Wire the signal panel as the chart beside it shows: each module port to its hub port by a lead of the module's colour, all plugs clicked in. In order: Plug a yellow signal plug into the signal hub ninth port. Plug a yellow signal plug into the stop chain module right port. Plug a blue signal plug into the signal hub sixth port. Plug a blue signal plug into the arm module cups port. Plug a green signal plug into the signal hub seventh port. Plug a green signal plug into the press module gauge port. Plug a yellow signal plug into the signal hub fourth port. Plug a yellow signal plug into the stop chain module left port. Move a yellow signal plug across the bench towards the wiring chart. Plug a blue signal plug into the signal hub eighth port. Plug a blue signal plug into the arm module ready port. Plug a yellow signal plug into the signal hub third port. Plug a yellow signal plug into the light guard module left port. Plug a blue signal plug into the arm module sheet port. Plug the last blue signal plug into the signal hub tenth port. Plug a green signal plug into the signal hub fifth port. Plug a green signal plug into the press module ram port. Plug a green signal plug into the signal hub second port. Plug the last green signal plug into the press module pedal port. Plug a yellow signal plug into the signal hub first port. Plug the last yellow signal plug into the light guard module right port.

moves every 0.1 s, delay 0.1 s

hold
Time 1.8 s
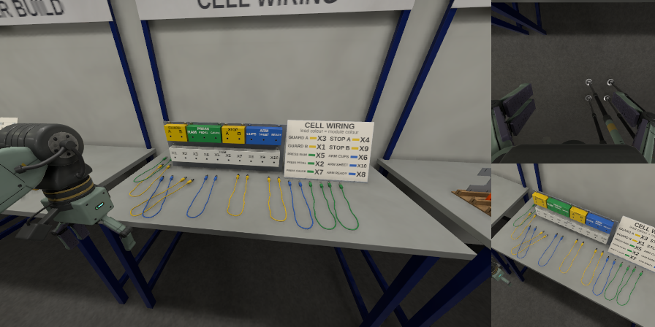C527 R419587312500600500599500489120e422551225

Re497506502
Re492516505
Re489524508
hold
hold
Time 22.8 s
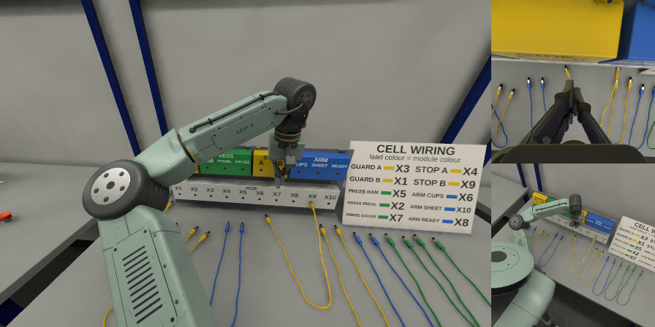C527 R526570356501598519600500496000e451546306

R500500500500500500530
R499506500500499500500
R499513501500498500500
R497527502500497500500
R496539503499496500500
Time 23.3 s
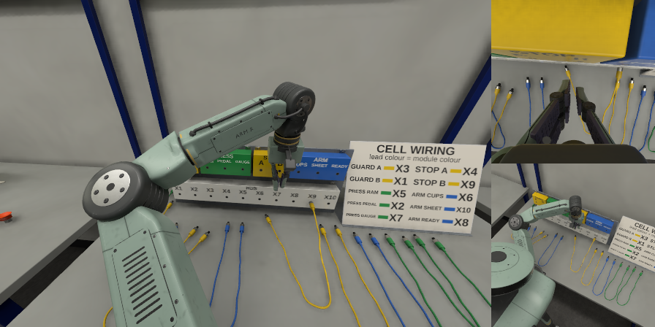C527 R526574356501598519600500497013e451547307

R494549503499494500500e488520501
R495550503500494500500e488519500
R495548503500495500500e489519500
R496543503500495500500e492518501
R496533502500496500500e495514501
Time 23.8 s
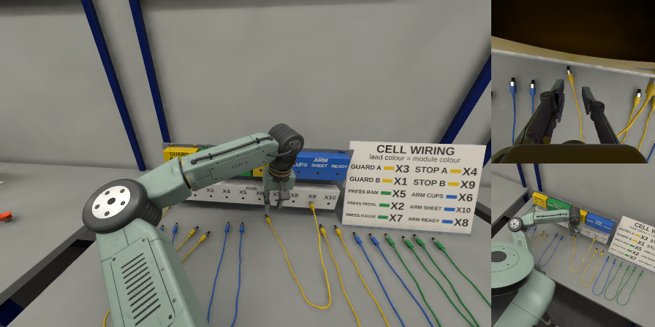C527 R523598358499598518600500507030e445556307

R498520501500498500500e496509500
R499510500
hold
R500500500500499500500
hold
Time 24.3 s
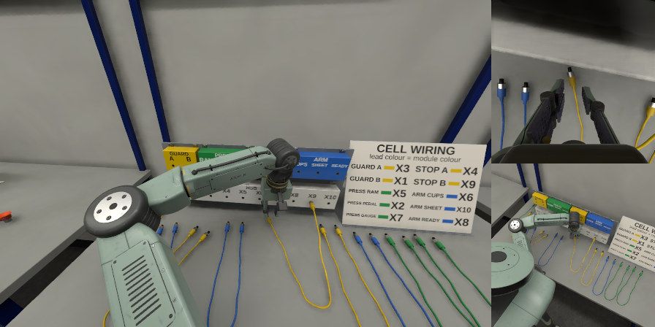C527 R523606358498598518600500509030e444560308

hold
R499508502
R498515503500501500500
R499521504
R500522504
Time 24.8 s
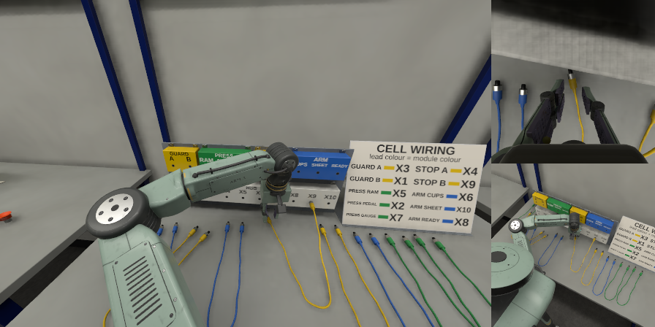C527 R522610359498598518600500510030e443562308

R500517503
R500509502
R500503500
R500502500
hold
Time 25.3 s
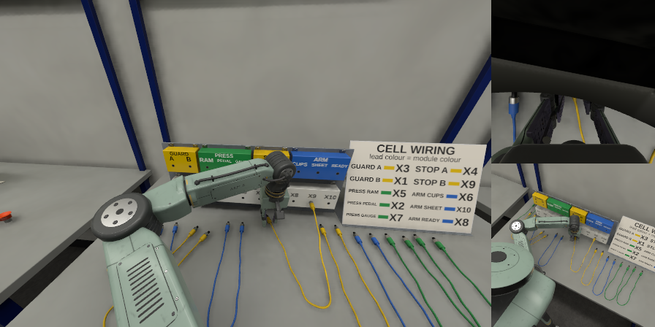C527 R522616360498598518600500509030e443566309

R500501500500500500470
hold
hold
hold
hold
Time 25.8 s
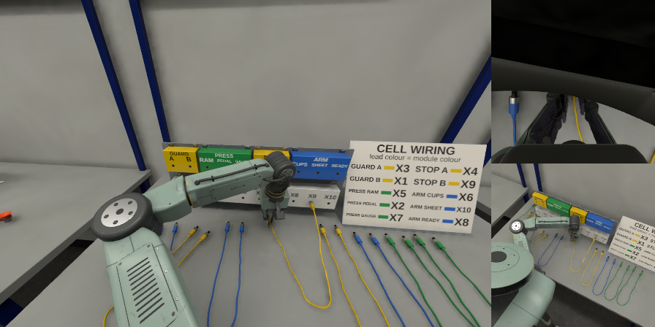C527 R522616360498598518600500509015e443566309

hold
hold
hold
R500492500e499494498
R500482499e500489497
R499467494500502500500e499484494
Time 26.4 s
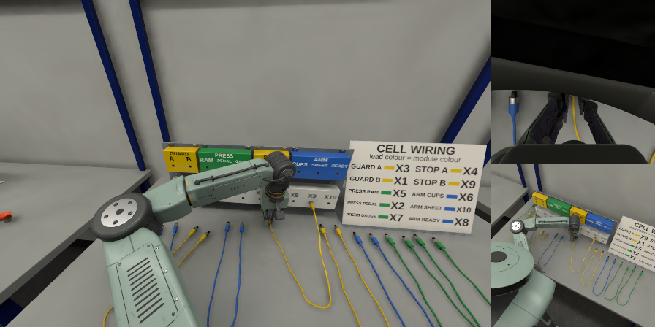C527 R522615360498598518600500509014e443566309

R498456489500503500500e499481492
R498448486500505500500e499478490
R499446485500506500500e502477491
R502446489500506500500e507476494
R506447495500506500500e512477499
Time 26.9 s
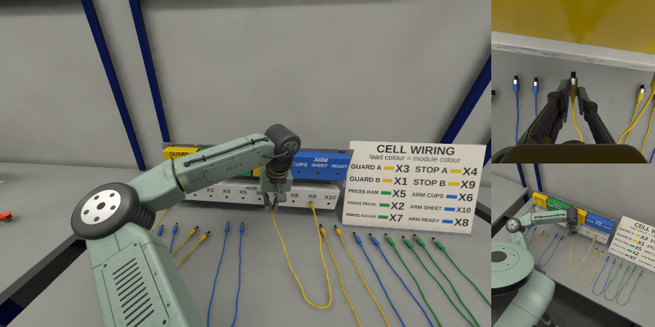C527 R522593354500598519600500503014e443556305

R511450502500506500500e518478504
R513457507500506500500e521481507
R511469508500505500500e518486506
R508479507501503500500
R504490504
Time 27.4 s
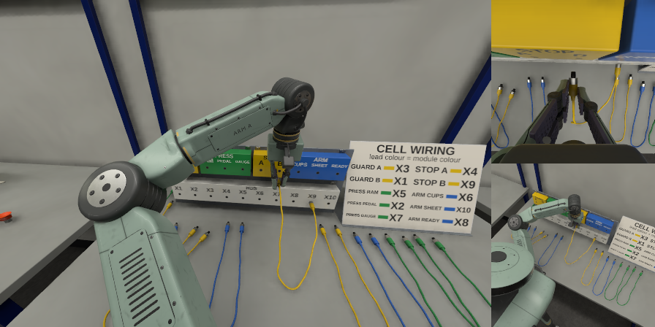C527 R526569355502598519600499493014e451545306

hold
hold
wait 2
R500500501
R500501503500501501500
R501501505
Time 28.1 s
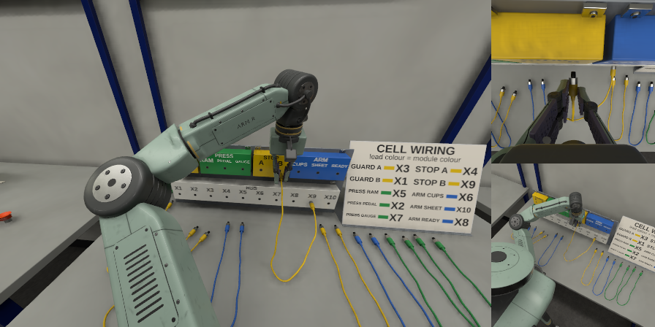C527 R527567356502598520600499492014e453544307

R501501506
R501500506
R500500506
R501500506
R501500506
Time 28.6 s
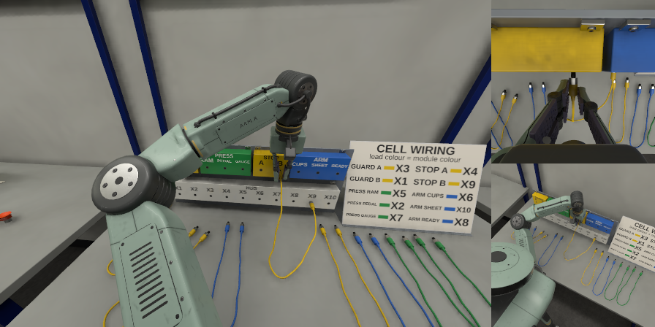C527 R528567359502598520600500491014e454544308

R500500506
R501500507
R501500508
R501500509
R501501510
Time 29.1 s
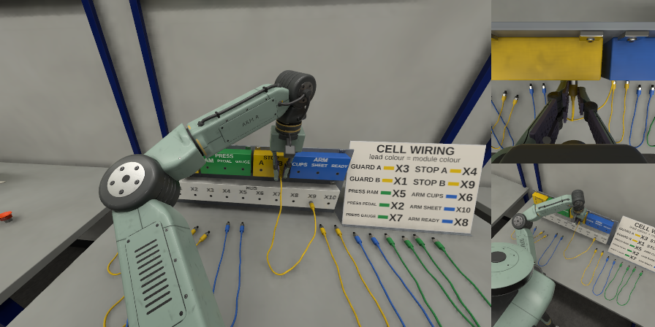C527 R528567361501598518600501491014e456544310

hold
hold
R500501503
R500501501502500499516
hold
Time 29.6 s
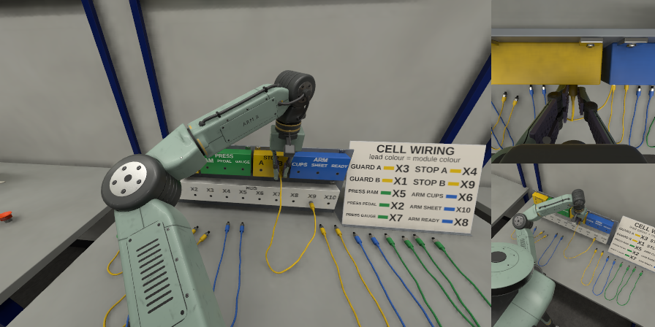C527 R528567362501598519600500491014e456545310

R500500500501500500500
hold
hold
hold
hold
R498494498502500500500
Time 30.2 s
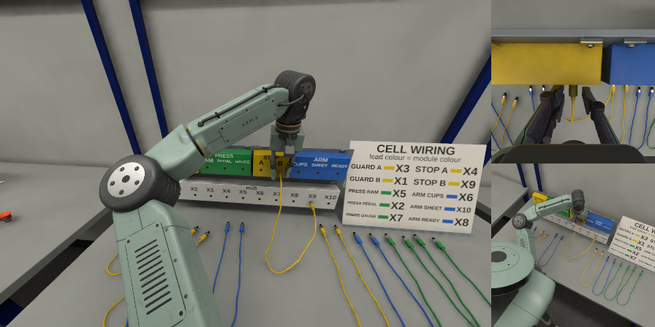C527 R528567362502598520600500491030e456545309

R494488496504500499500
R479488491e482496483
R463493487
R452500485499499500500
R450509486498499500500
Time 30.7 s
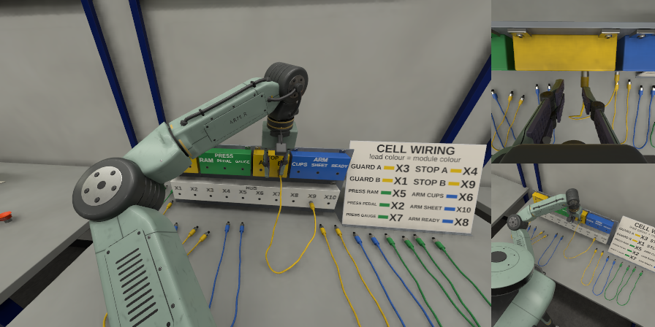C527 R520563359502597524600500491030e449544303

R456522487497499500500e467521478
R464534487497498501500e469516473
R476543489e475510472
R485549491498499500500e479516479
R491553492499498500500e483524488
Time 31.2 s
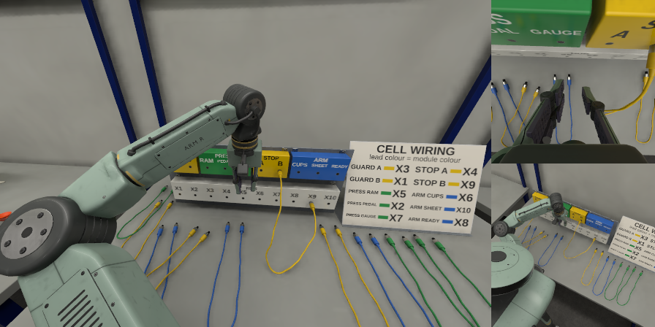C527 R500576352502598521600500493030e433553290

R496553494e486526493
R499549494500499500500e489524495
R500542495e492521497
R500531497500499500500e495515498
R500520498e497510499
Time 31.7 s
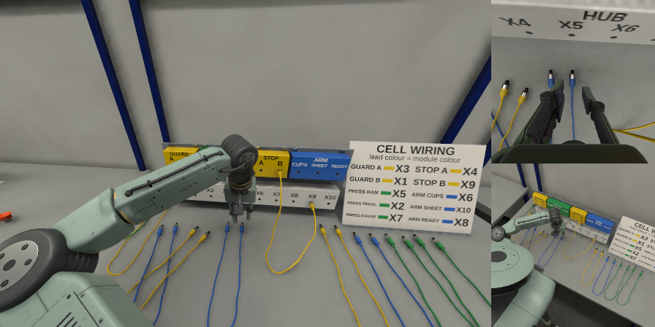C527 R497602349501598520600500495030e425565286

R500510499e499503499
Re499501499
hold
hold
R500507500499500500500
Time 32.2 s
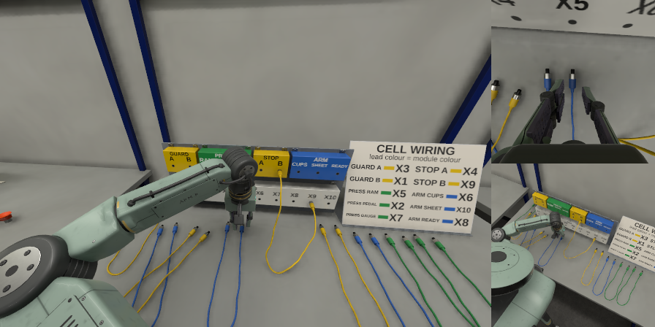C527 R497607348501598520600500496030e425567285

R500514501498501500500
R500520502498501500500
R500520502
R500515501
R500508501
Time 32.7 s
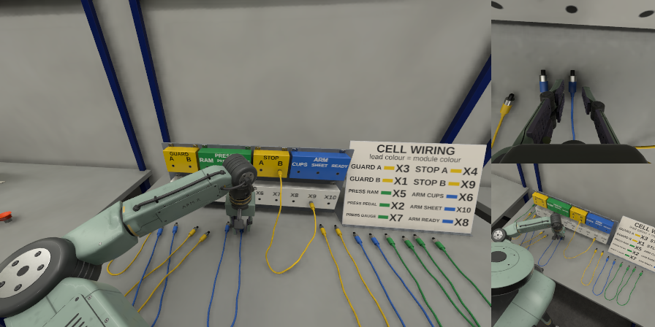C527 R497614349501598518600500495030e424571286

R499503501
hold
R500501501500500500470
hold
hold
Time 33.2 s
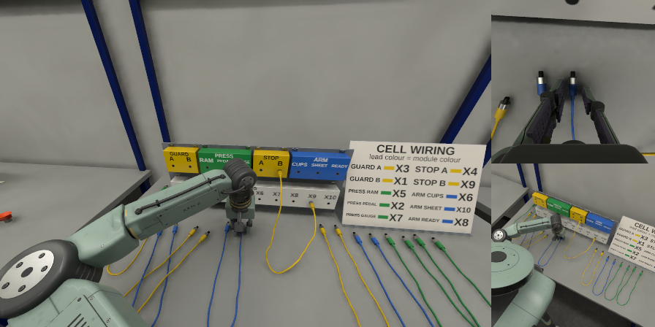C527 R497616349501598518600500495030e424572286

hold
hold
hold
hold
hold
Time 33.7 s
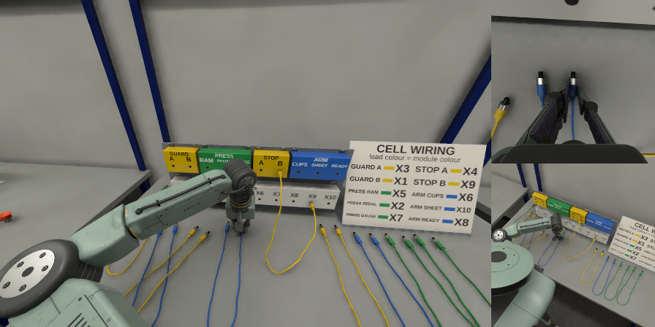C527 R497616349501598518600500495014e424572286

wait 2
R501493500
R503485501e504489503
R512474507501501500500e510482511
R523469512501502500500e517479520
R530469516502503500500
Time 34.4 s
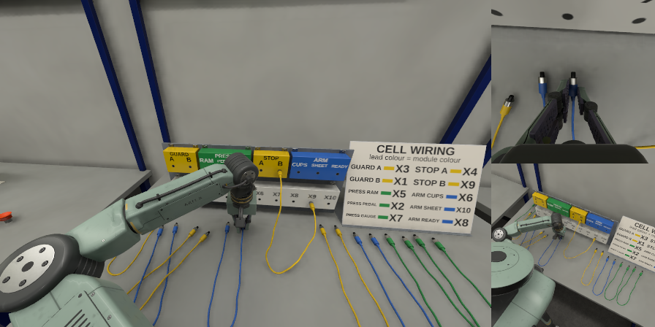C527 R499611350501598519600500495014e426569288

R530474516
R522482512502502500500
R514488508
R506494504
hold
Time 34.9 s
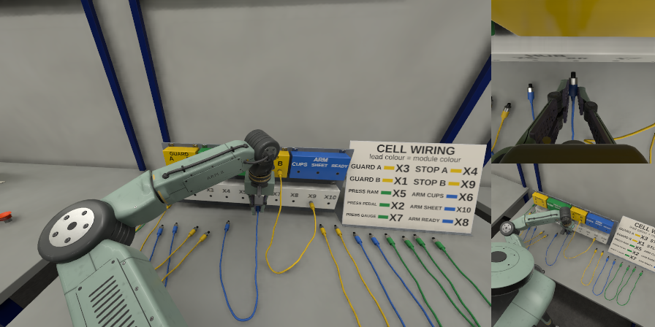C527 R511598357502598521600500491014e435561299

hold
hold
hold
R501501501
R501502503501500500500
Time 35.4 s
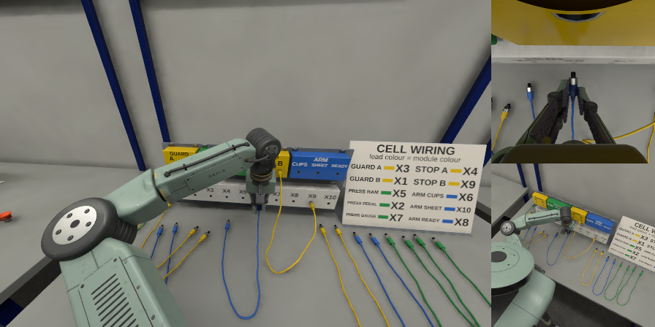C527 R512598357502598521600500491014e436561299

R501501505
R500500505
R500500505
R501500506
R501500506
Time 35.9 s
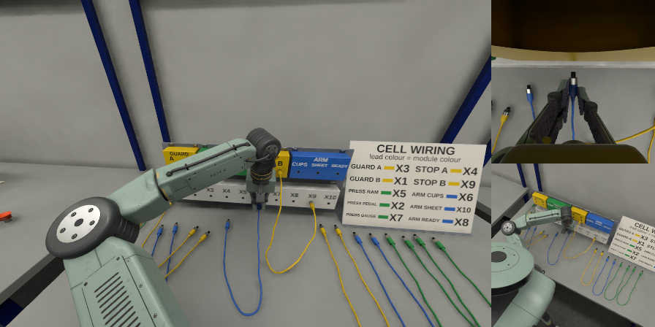C527 R512598359502598522600500491014e436561300

R501500506
R500500506
R501501507
R501501508e502498502
R501501509e503497502
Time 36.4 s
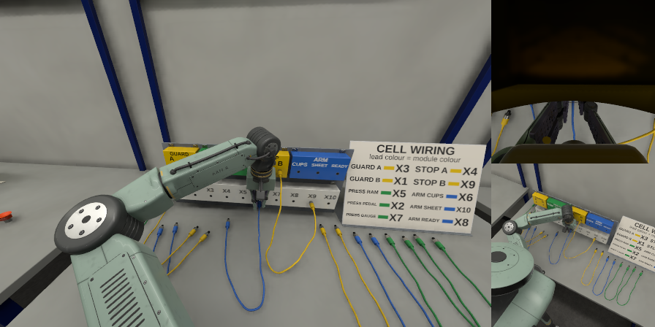C527 R512598362502598521600500491014e438561302

R501501509
R501501508
hold
hold
hold
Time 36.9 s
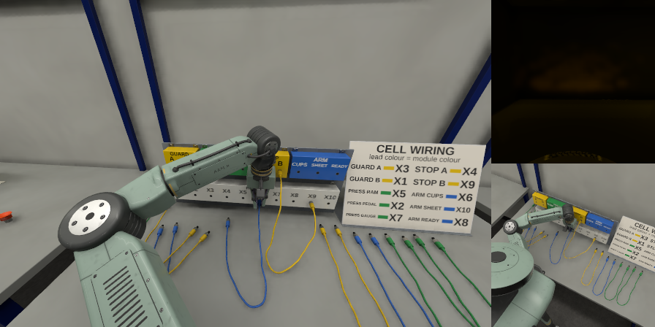C527 R513598364502598521600500491014e439560303

hold
hold
R500501503
R500501501501500499516
hold
R500501500501500500500
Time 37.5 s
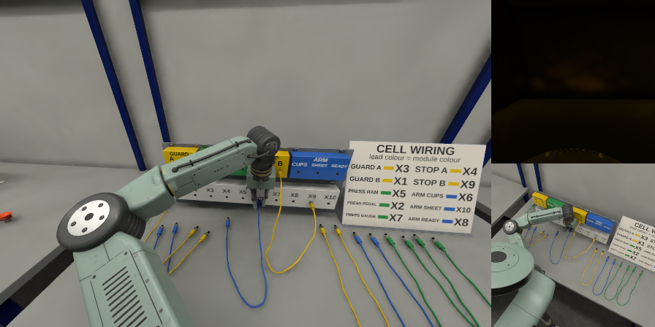C527 R513598364502598521600500491016e438561302

hold
hold
hold
R500499500
R499494498
R496489496
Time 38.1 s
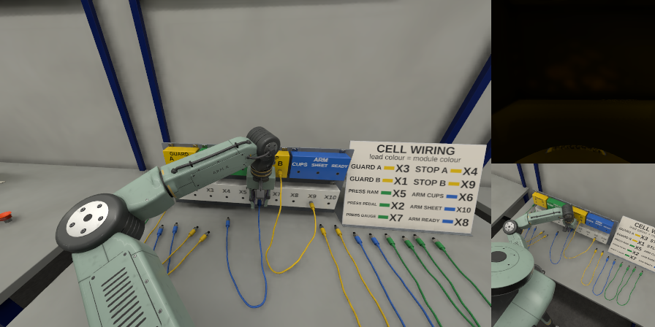C527 R513598364502598522600500491030e438561302

R485486493500498500500
R472488489499497500500
R461493486499496500500e478502472
R456500486499496500500e475506468
R455508487499495500500e476511468
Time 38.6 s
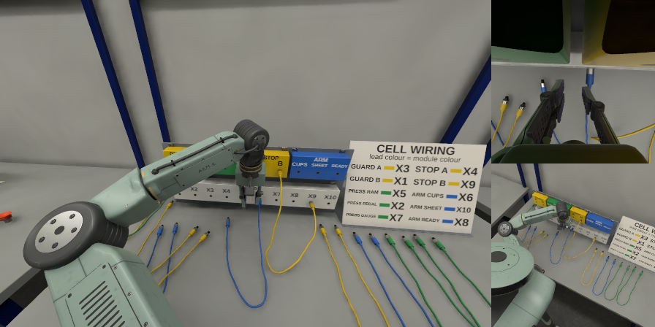C527 R502593359501598522600500495030e432560294

R458516488498495500500e477516469
R470525491498495500500e484515477
R484529495499496500500e490515487
R494525498499497500500
R498517499500498500500
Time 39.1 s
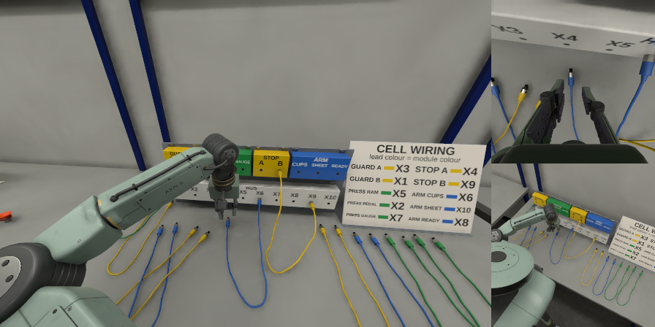C527 R485602354500598520600499503030e423567281

R500508500
hold
hold
hold
R500507501499500501500
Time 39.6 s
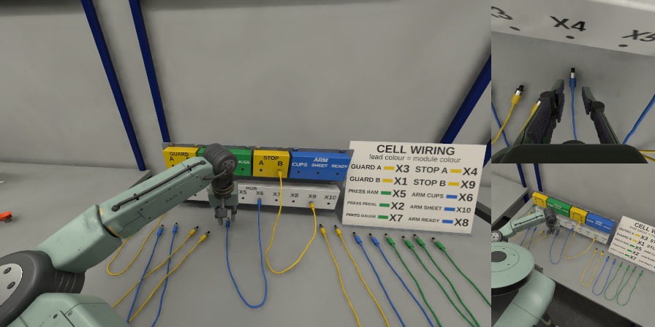C527 R484607354500598520600499505030e422570280

R500514502498500501500
R500520503
R499520504
R499514503
R500508501
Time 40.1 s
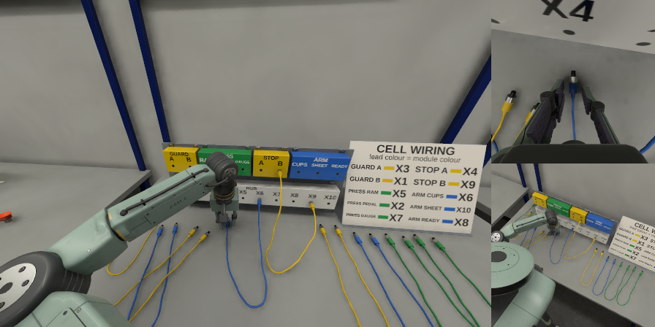C527 R484615355499598518600500505030e422573282

hold
hold
hold
R500500500500500500470
hold
hold
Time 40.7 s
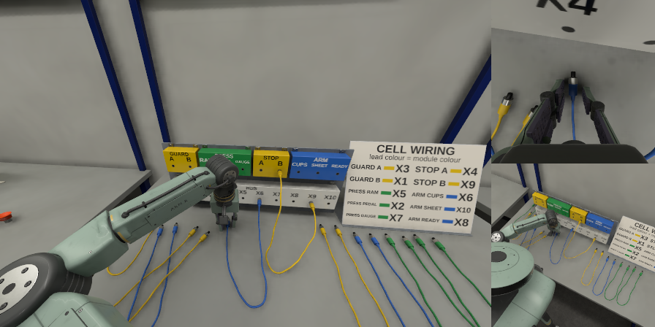C527 R484616355499598518600500505029e422575282

hold
hold
hold
hold
hold
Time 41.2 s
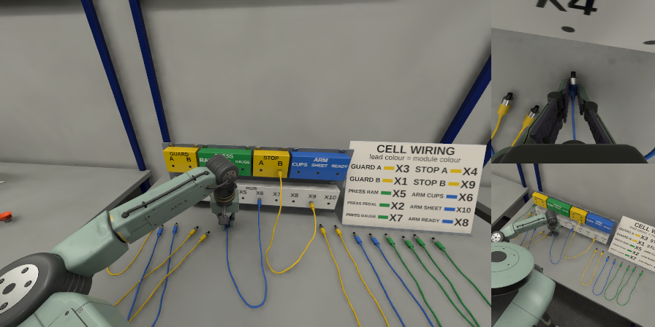C527 R484616355499598518600500505014e422575282

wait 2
R500493500
R500483500e502488500
R500467500500501500500e504481501
R500455500e507476503
R500446501500501500500e508473503
